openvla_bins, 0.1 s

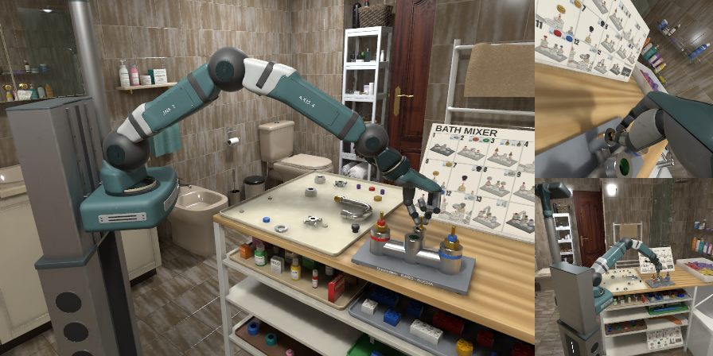R 371 100 863, 11 96 26, 99 -8 -14, 0, tips 16 38 124, 16 55 126, 7 44 69. Base. Camera 1359, -4 -95 -31

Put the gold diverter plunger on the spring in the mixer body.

128 125 127 128 128 128 0 128 128 128 128 128 128 128 128 128 128 128 128
